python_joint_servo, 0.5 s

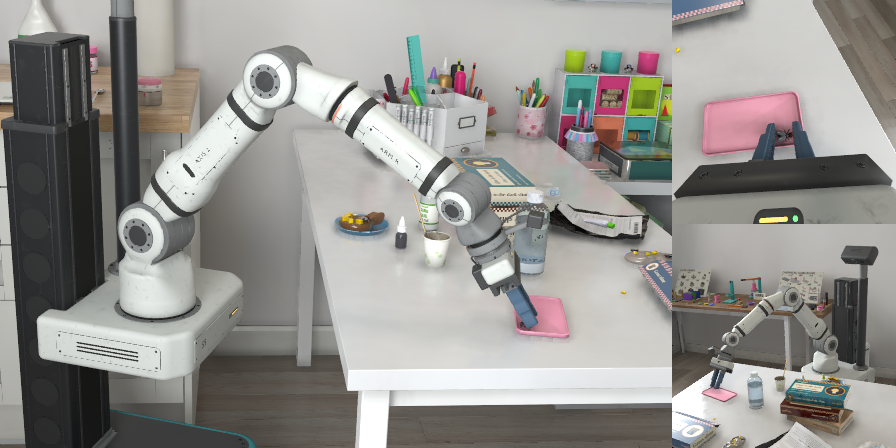R joints 10 34 87 19 29 -30, 764 -86 24, 54 6 -84, 11 -99 0, 23. Torso joints 225. Base. Camera 827 -1571 662, -24 91 -32, 96 27 4
arm.servo_j([0.169, 0.588, 1.518, 0.327, 0.498, -0.521])
arm.gripper.move(0.023)
torso.move(0.225)
base.move(0.000, 0.000, 0.000)

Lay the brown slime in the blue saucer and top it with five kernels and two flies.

arm.servo_j([0.163, 0.497, 1.549, 0.289, 0.553, -0.474])
arm.gripper.move(0.020)
